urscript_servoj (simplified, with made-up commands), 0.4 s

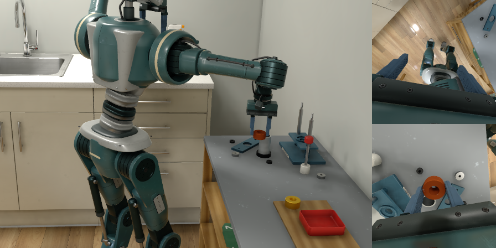R joints 90 73 -109 114 -99 72 3, 381 -346 936, 0 -1 -100, -64 77 0, 47. L joints 131 41 -82 122 -45 100 -92, 260 126 1270, 0 0 -100, 0 -100 0, 110. Torso joints 472. Base. Camera -1093 -1340 1626, 68 64 -36, 69 -72 4
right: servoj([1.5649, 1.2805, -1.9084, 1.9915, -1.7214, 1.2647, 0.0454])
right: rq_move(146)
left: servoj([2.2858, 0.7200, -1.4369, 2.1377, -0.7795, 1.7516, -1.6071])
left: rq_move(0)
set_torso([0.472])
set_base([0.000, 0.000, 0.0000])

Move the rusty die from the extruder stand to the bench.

right: servoj([1.4430, 1.2201, -2.0363, 1.9776, -1.8734, 1.0640, 0.1570])
right: rq_move(168)
left: servoj([2.2875, 0.7203, -1.4359, 2.1363, -0.7778, 1.7534, -1.6076])
set_torso([0.471])
set_base([0.000, 0.000, -0.0001])
